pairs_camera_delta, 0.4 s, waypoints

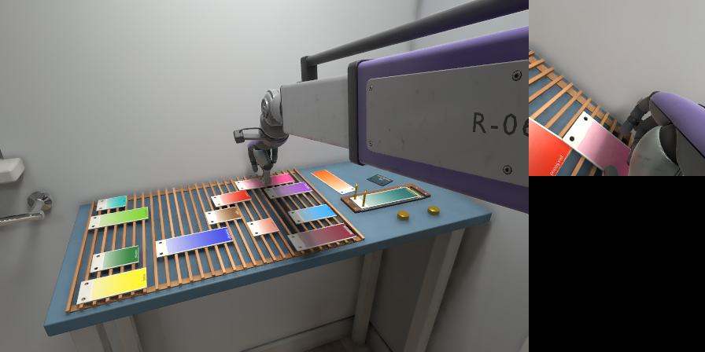R -12 4 802, 2 89 45, -33 -42 85, 20, tips 16 20 107, 17 75 105, 7 36 85, -9 31 78, -18 32 69. Base. Camera 396, -1 -89 -45

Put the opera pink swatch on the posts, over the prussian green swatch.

position x=-3 y=+5 z=+3 rotation rx=+0.4 ry=-0.1 rz=+0.1 grip=+5 thumb thumb_x=+0 thumb_y=-3 thumb_z=+0 index index_x=-1 index_y=+5 index_z=+0 middle middle_x=+0 middle_y=+0 middle_z=+1 ring ring_x=+0 ring_y=+1 ring_z=+1 little little_x=+0 little_y=+1 little_z=+2 | base forward=+0 left=+0 turn_left=+0.0
